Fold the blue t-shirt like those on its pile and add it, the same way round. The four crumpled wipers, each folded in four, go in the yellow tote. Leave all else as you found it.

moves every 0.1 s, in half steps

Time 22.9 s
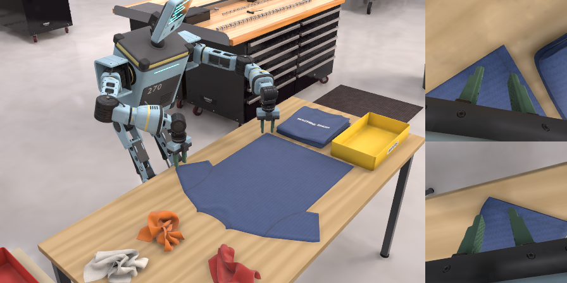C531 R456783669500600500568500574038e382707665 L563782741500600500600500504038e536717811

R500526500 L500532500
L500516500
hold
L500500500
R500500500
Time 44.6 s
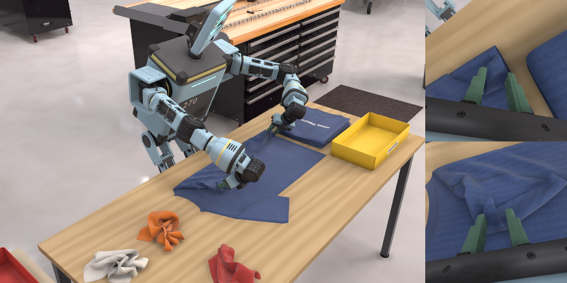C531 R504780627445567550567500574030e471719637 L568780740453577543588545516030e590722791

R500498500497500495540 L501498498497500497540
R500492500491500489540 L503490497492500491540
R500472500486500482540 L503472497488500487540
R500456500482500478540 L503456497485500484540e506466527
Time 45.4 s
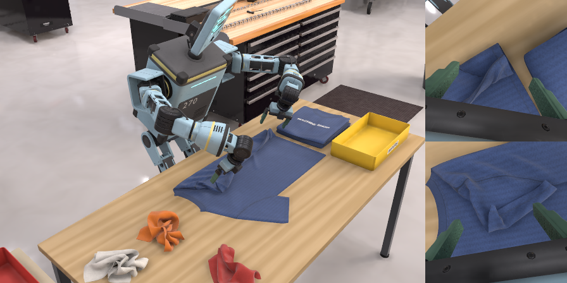C531 R503768628464587533567500574110e449700625 L568768738469591528595529510110e591713799

R469444532479500476500e412444481 L478448483483494480500
R463438539480500477500e414444488 L472442481483496480500
R459438544482500478500e416452495 L468442479486496482500e501482496
R458438545485500481500 L466442478488496484500e502470486
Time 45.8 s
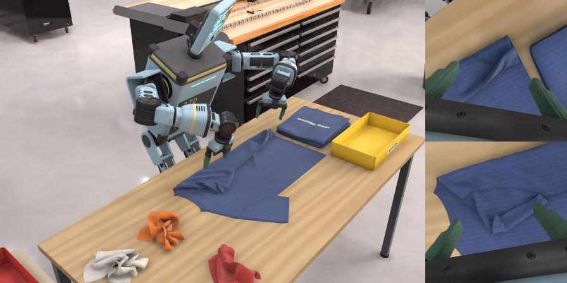C531 R495755636480596518568500574110e431688623 L562756735483597515598516511110e592707799

R459438544486500482500 L466442478486496485500e500460482
R459438544486500482500 L465440480486498485500
R458436545486500482500 L465440480488498487500
R457440542486500485500 L466444481491498486500
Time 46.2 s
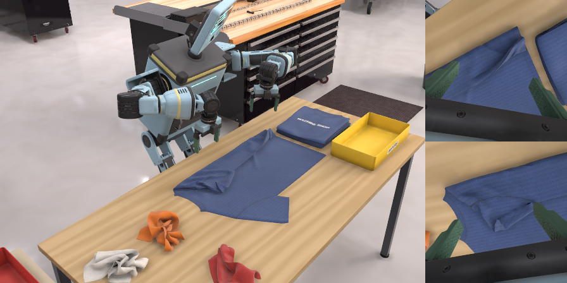C531 R486741646494600507568499574110e415683624 L555743730494600505599506512110e591699795

R465450533489500488500 L472454483491498489500
R476464524492500493500e471482509 L481466488494498492500
R488482514497500497500 L491482495
L497494497
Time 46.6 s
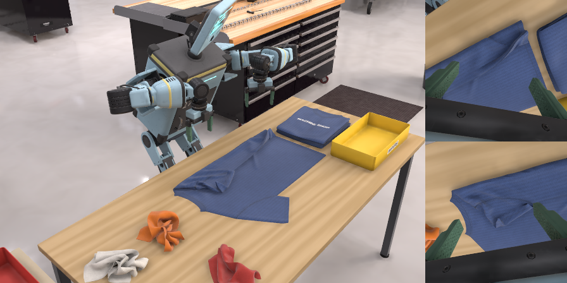C531 R481733652500600500568500574110e408679626 L550736728500600501599500513110e591694790

hold
hold
B501500500
B509500500
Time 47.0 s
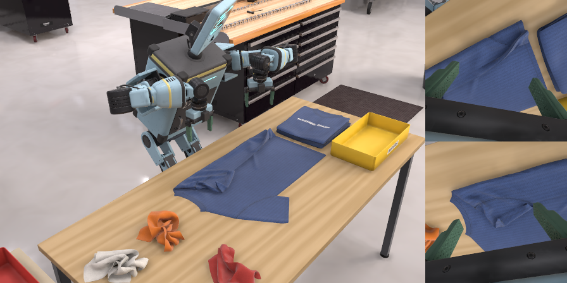C531 R481733652500600500568500574110e408679626 L550736727500600501599500513110e591694790

B524500501
B539500501
B550500501
B553500501
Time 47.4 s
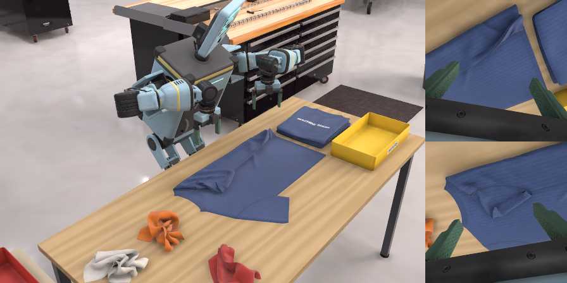C531 R492733642500600500568500574110e419679616 L561736718500600501599500514110e601694780

B550500501
B539500501
B523500500
hold
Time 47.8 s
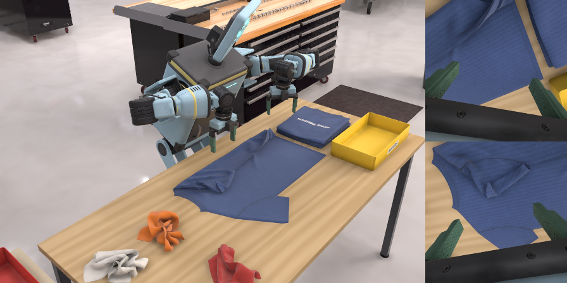C531 R506734629500600501567500574110e432679604 L575736705499600501599501514110e614694769

L493496508498500499500
hold
L500500500
hold
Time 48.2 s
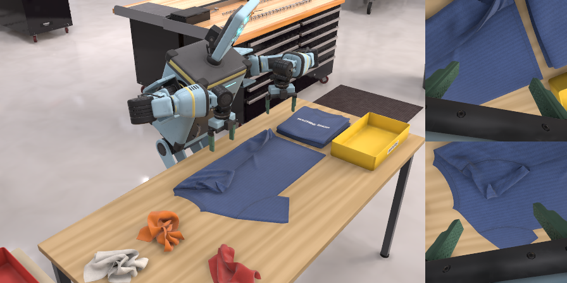C531 R504733631500600500567500574110e432679604 L573735707500600500599500514110e614694770

hold
hold
hold
hold
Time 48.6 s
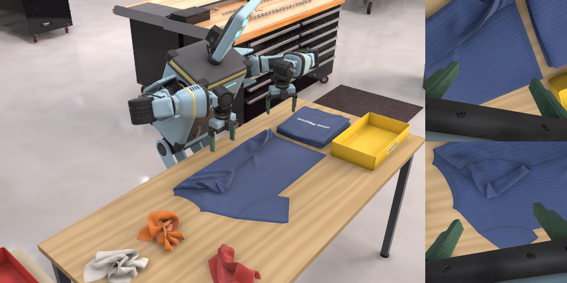C531 R505733631500600500567500574110e432679604 L573736707500600501599500514110e614694769

hold
R513506488500508500460 L514502496500504500460
R530510475500516500460 L527506494500508500460
R548516460500526500460 L543510490500512500460
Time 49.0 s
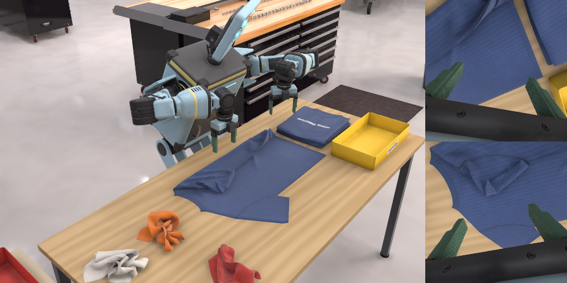C531 R508734628500600501572499570089e434680604 L576736706500600501599500511091e614695770

R562520451500532500460 L556512485500516500460
R566524446499536502460e552494498 L559514485500518500460
R566524446497536500472 L559514485500518500469
R563522446498536499500 L556514485500518500500
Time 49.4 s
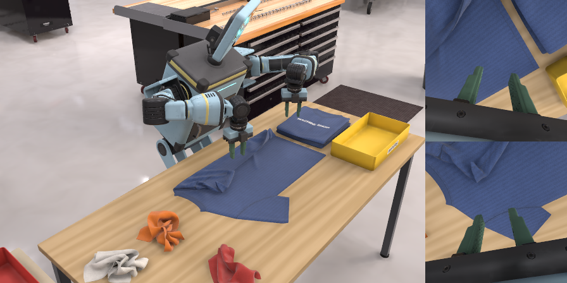C531 R521739616500600500587500549032e445679603 L588739702499600501600501498034e614698772

R562522448500536500500 L554514487500518500500
R561522449498536499500 L553512485498518499500
R558522452498536499500e551504505 L552514487498518499500
R555522453498536499500 L549514487500518500500
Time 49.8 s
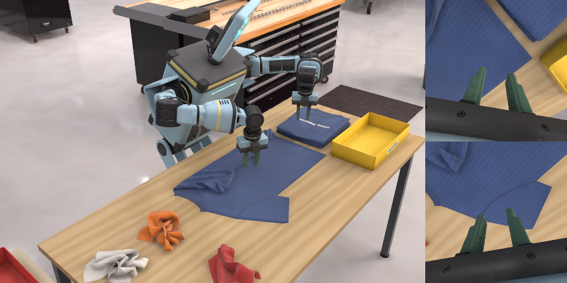C531 R533744605500600501597500524032e457681603 L600742699499600500599501485032e615701772

R552520456498536499500 L546512487500518500500
R550520459499538502500 L542512489501518498500
R547520462499536502500 L540514490500518497500e500500497
R545520465498536499500 L536516492498518499500
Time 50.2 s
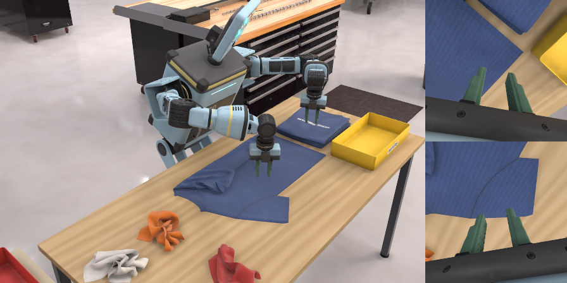C531 R544748596499600501600501497032e469684605 L609745697500600501596500471032e615702771

R539520468498536499500 L534514492500518500500
R535520469498536499500 L528514493500518500500
R532520472498536499500 L525512493500518500500
R528518477497536500500 L521514494500518500500
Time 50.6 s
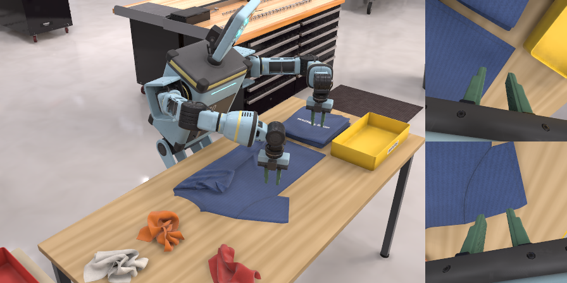C531 R552752589500600500595500470032e477688607 L615748695500600500591500458032e615703770

R524518479499536502500 L517514496500518500500
R523524480500534500500 L514520499498520499500
R523534480500532500500 L511530499498520499500
R529556473498530499500 L511552502500522500500
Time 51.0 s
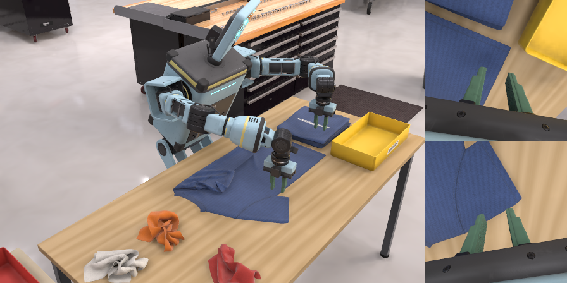C531 R557758585499600501585501447032e485693610 L619752695500600500584500445032e615706770

R533572468498526499500 L511568502500522500500
R525570474500520500500 L509568502500520500500
R513550485498516499500 L504552501500516500500e499518504
R504524493 L500528500500510500500e500504503
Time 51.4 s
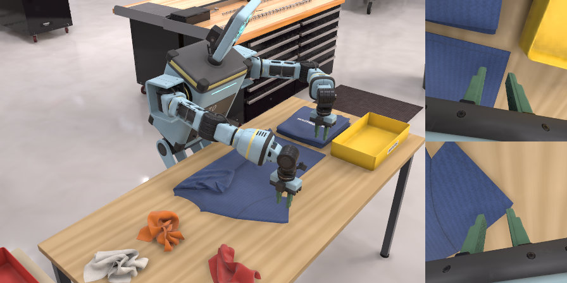C531 R562771579500600501575500433032e494703614 L621766695500600500575500434032e614711771

R500508497
R500500500500500500500 L500500500
hold
hold
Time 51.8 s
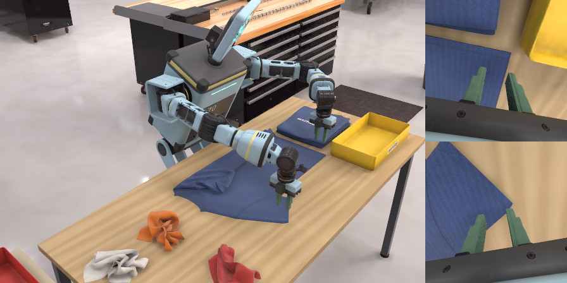C531 R562772579500600500574500432032e494704614 L620767695500600500574500432032e615711771

R500508500 L500510500
R500516497 L503522500
R500524494 L504536501
R501528493 L506544500
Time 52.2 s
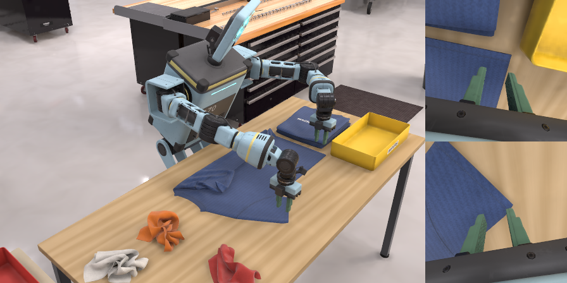C531 R562775578500600500574500433032e495706615 L621771695500600500574500433032e614713771

R499532492 L506548500
R499534492499500502500 L506548500
R499534492 L504546501
R501534496 L504544501
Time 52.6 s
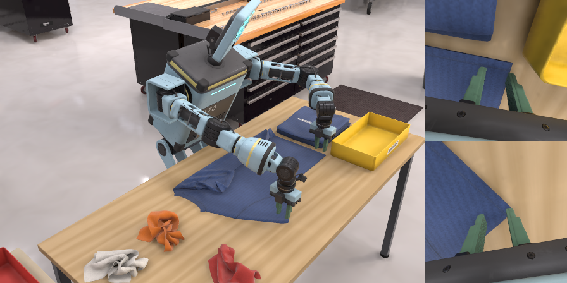C531 R562782577499600500574500433032e498712617 L622781695500600500574500433032e614718770

R500528497 L502534501
R500520500 L498524499
R500514500 L498516499
R500512500 L500510500
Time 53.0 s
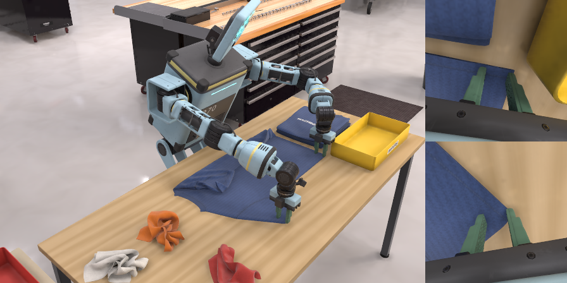C531 R562786576500600500574500433032e500715619 L622787695500600500574500433032e613721769

hold
hold
R500510500502500501497 L501504498499500502497
hold
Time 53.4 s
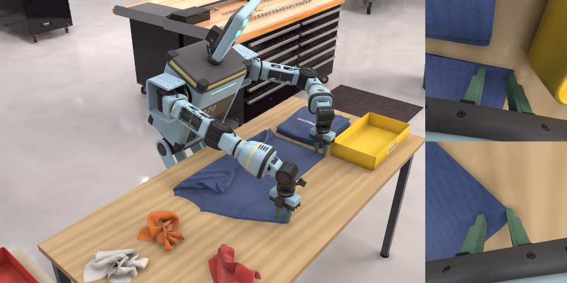C531 R562786576500600500574500433030e500715619 L622787695500600500574500432029e613721770

R499510502500500500497 L502504501500498500497
hold
R497510500502500501497 L501504498500500500497
hold
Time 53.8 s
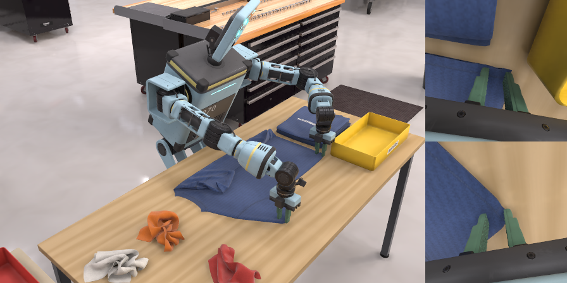C531 R562786576501600500574499433025e500715619 L622787695500600500574500433023e613721770

R499510502500500503497 L501504498500500500497
hold
R497510500502500501497 L500504500500500500497
hold
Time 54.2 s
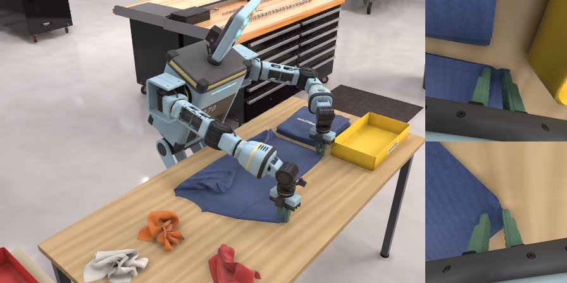C531 R562786576500600500574499433020e500715619 L622787695500600500574500433018e613721770

R497510500500500503497 L503504500500500500497
hold
R499510502500498500497 L501504498500500500497
hold
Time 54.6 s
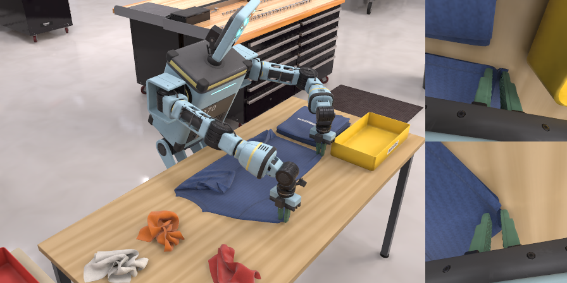C531 R562786576500600499574499433016e500715619 L622787695500600500574500433013e613721770

R497510500502500501497 L500506500501500498497
hold
R499510502500500503497 L502504501500500500497
hold
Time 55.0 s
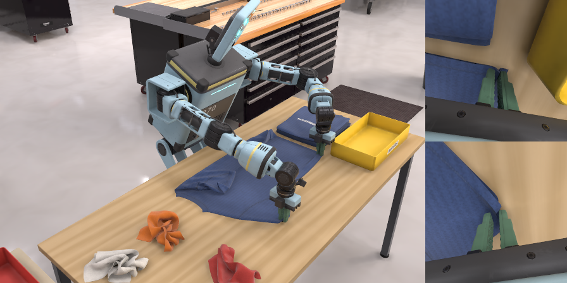C531 R562786576500600500574500433011e500715619 L622787695500600500574500433007e613721770

R499510502502500501497
hold
R497510500500500500497
hold
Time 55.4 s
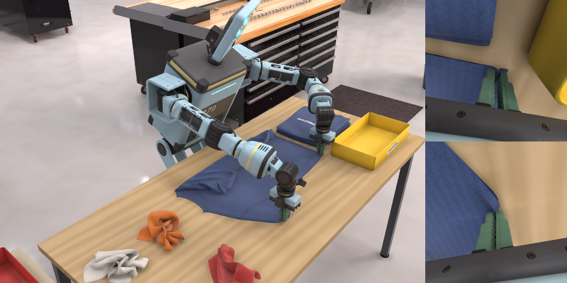C531 R562786576500600500574499433003e500715619 L622787695500600500574500433007e613721770

hold
R499510502500500503500
hold
hold
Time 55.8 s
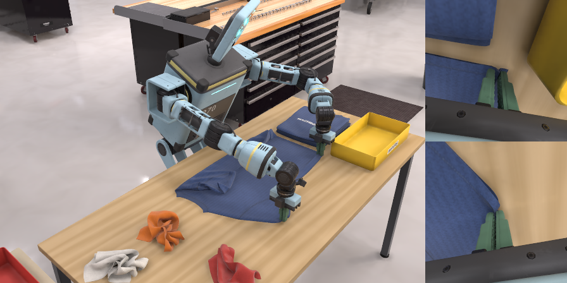C531 R562786576500600499574500433003e500715619 L622787695500600500574500433007e613721770

R495498503 L500500500
R491486508 L499496502
R487466512e468454469 L496488505
R483452517 L493482508
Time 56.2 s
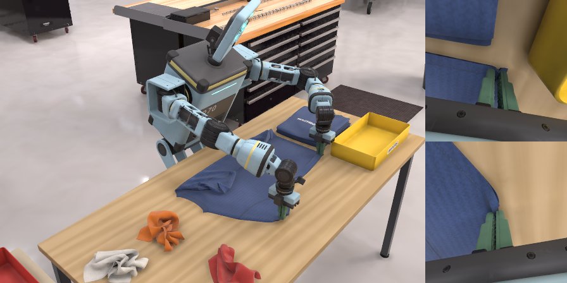C531 R560783578499600500574500433003e495710615 L622786696500600500574500433007e613720771

R479446521 L493480508
R475452523 L491484508
R475452523 L492484506
R472454526 L491486508
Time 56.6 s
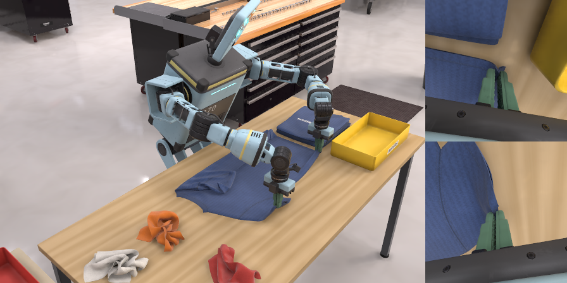C531 R556772583500600499574500433003e486699609 L620782697500600500574500433007e614719773

R471456527 L491486508
R468460528 L491488508502500501500e502488507
R465462528502500501500 L492490509
R465464528 L491490511
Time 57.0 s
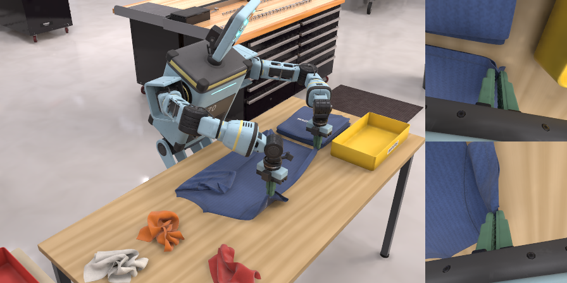C531 R549763589500600499574500433003e476691606 L618779699500600500574500433007e614717774

R465464531 L489492509
R464466532e460468494 L489492509e500498503
R464466532e459468496 L489492509e501494508
R464466532e461476495 L491490511
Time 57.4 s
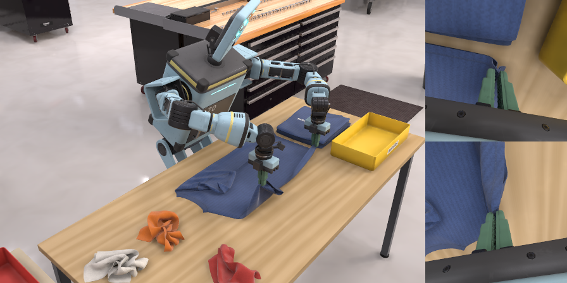C531 R541756596500600500574500433003e467684604 L616777701500600500574501433006e614716776

R462468534e459480496 L491490511
R462470534e459476498 L489492509
R460472534 L489492509
R461474532 L489494509
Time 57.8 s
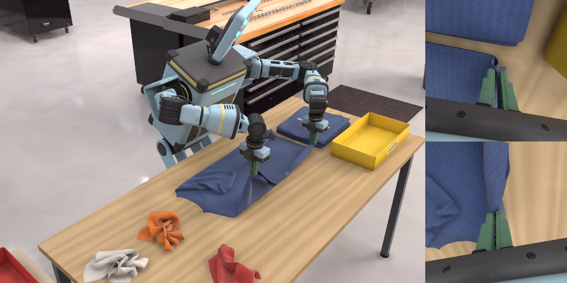C531 R533749603500600500574500433003e458679604 L614776703500600500574500433006e614715779

R468478528 L491494508
R477486520 L492496506
R489494509
R497498503
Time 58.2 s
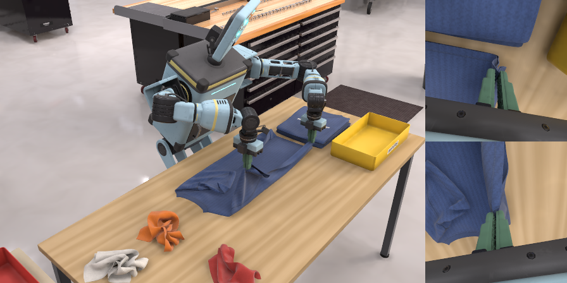C531 R528746608500600500574500433003e453678604 L612774704500600500574500433006e614714780

hold
hold
hold
hold
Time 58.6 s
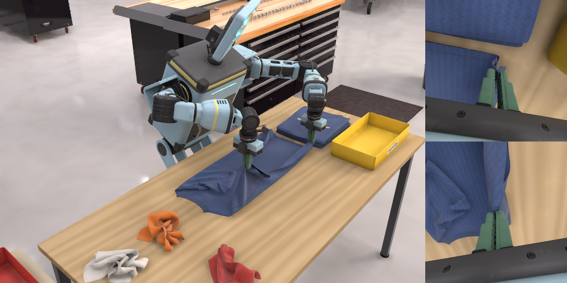C531 R528746608499600500574500433003e453678604 L612775704500600500574501433006e614714780

hold
R501500498 L501500498
R503500497 L503500497 B498500500
R505500494 L507500495 B496500500
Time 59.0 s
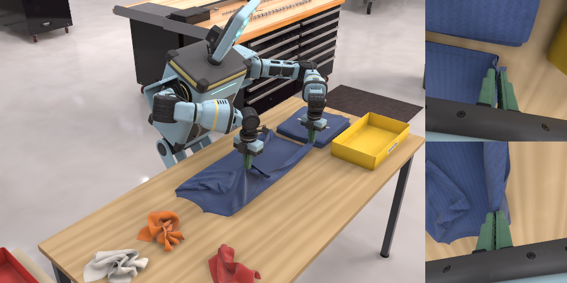C531 R528746607499600500574501433003e453678604 L612775704499600500574501433006e614714780

R507500492 L508500494 B494500500
R509500492 L509500492 B493500500
R514500491 L512500489 B492500500
R516500488 L515500486 B490500500
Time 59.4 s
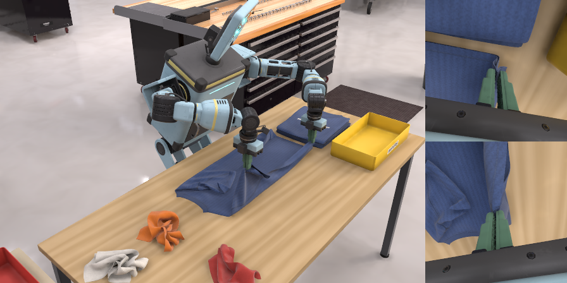C531 R528746608499600500574501433003e453678606 L612775704499600500574501433006e612714780

R516500485 L516500485 B488500500
R517500483 L516498485 B487500500
R520498483 L520498483 B487500499
R524500481 L523500480 B486500499
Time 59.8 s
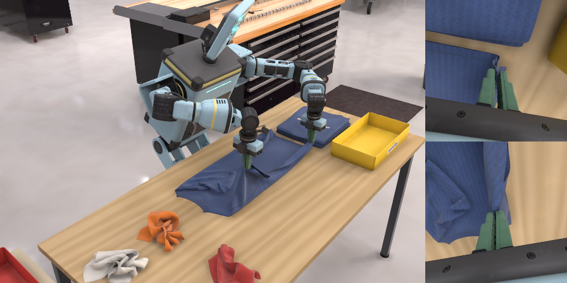C531 R528746608499600500574501433003e452679610 L612774704499600500574501433006e608715780

R524500479 L524502479 B485500500
R523500480 L523500480 B484500500
R523500480e526498507 L521498479 B483500500
R524500479 L524500479 B483500500
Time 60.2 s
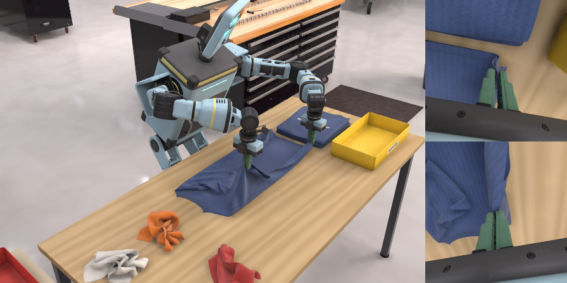C531 R528746608499600500574501433003e453680615 L612775704499600500574501433006e603715779

R524500479 L524500479 B483500500
R524500479 L524500479 B484500499
R524502479 L523500477 B484500499
R523500480 L523500480 B485500500
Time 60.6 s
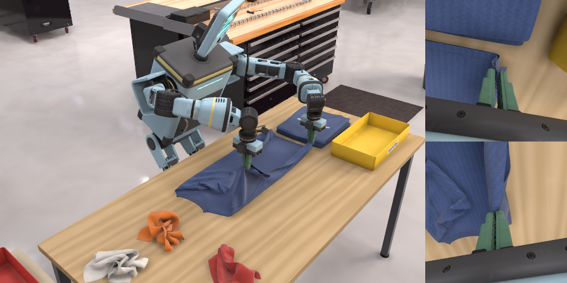C531 R528746608499600500574501433003e453681621 L612775704499600500574501433006e597715778

R522500482 L522500482 B485500500
R520500483 L520500483 B486500500
R517502483 L517500483 B488500500
R516500485 L516500485 B489500500
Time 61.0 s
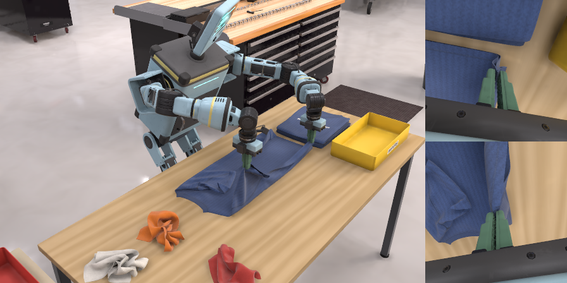C531 R527746608499600500574501433003e454683626 L612775704499600500574501433006e592715777

R515502486 L515500486e497492482 B490500500
R512500489 L512500489 B492500500
R511498491 L511500491 B493500500
R509500492 L507502492 B495500500
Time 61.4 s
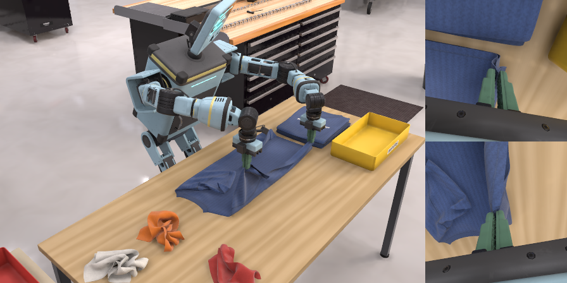C531 R527745608499600500574501433003e454684630 L612775704499600500574501433006e588714776

R505502494 L505500494 B496500500
hold
hold
hold
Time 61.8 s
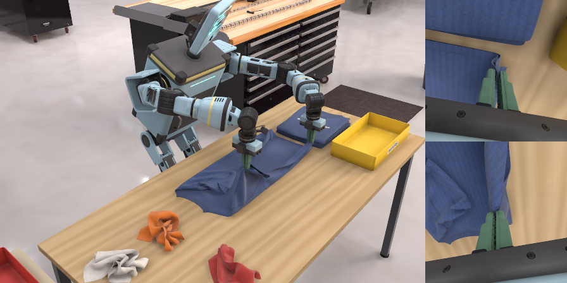C531 R527746608499600500574501433003e454684631 L611774704500600500574500433006e587714776

hold
hold
hold
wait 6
R493504508498500499500 L499500502498500499500
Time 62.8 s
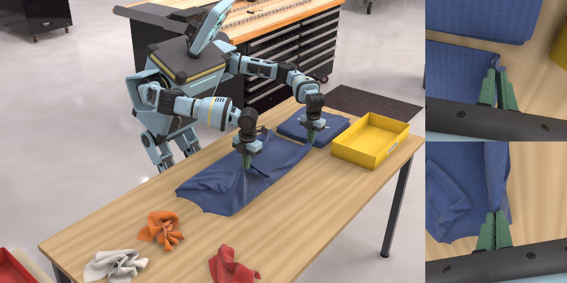C531 R527746608499600500574501433003e454684631 L611775704500600500574500433006e587714776

R484508515497500497500 L496502505497500497500
R473512522495500493500 L493504508495500493500
R468516530494500492500 L492504509494500492500
R465520533494500492500 L492504509494500492500
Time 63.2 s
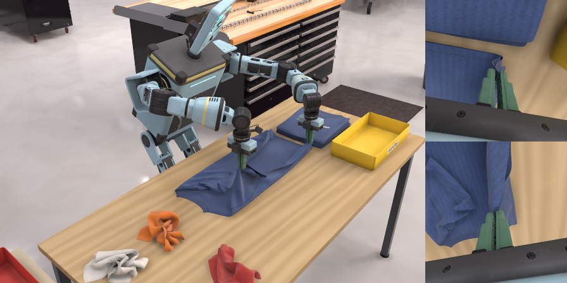C531 R522748612503600496574495433003e446683628 L610775706504600497574495433006e588715781

R467522532494500492500 L492506509491500492500
R466522529494500492500 L492506509491500492500
R465524531494500492500 L492506509491500492500
R465526531494500492500 L491508508494500492500
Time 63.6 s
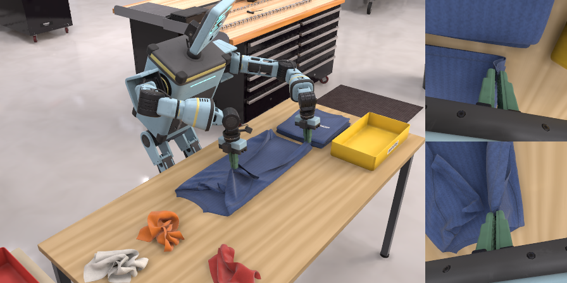C531 R515753619509599491573487433003e435683626 L609776708510599491573487433006e589716787

R466528529494500492500e464498495 L491508508494500492500
R468530528494500492500 L491508508492500493495
R468530528492500493500 L492510509494500495500
R469532526494500495500 L492510509495500493500
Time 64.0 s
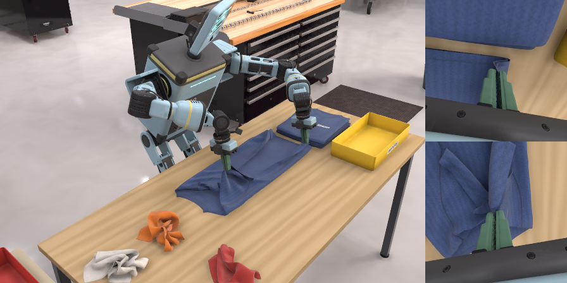C531 R508760626515598486572479434003e427683625 L607778709515598486572480434004e590717792

R472534526495500493500 L492510506494500492500
R473538524495500493500 L492510506492500493500
R475538523495500493500e474536490 L493510505494500495500
R476540521495500493500 L496510505495500493500
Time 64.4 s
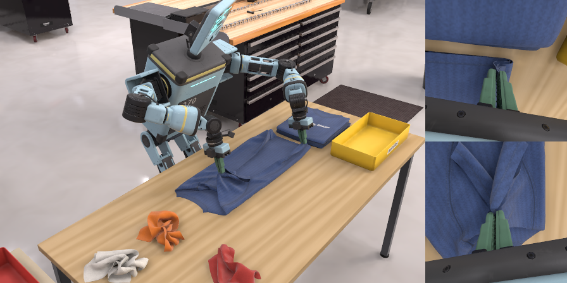C531 R503768631520596482571473435003e422688623 L605780711520596482571473435004e590718796

R477544520495500493500 L495510503495500493500
R480544517494500495500 L496512502494500495500
R481544515495500496500 L497512503494500495500
R487536512495500496500e493534496 L500510503495500496500
